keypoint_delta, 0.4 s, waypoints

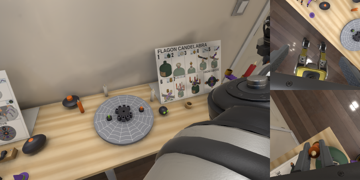R 588 293 493, 41 91 -1, -2 0 -100, 19. L -310 19 109, 0 100 0, 67 0 74, 110. Base. Head -48 41. Camera 1318, 0 66 75, 100 0 0

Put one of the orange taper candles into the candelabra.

R500506499499500497501500507 L500500500 B500500500 E502499
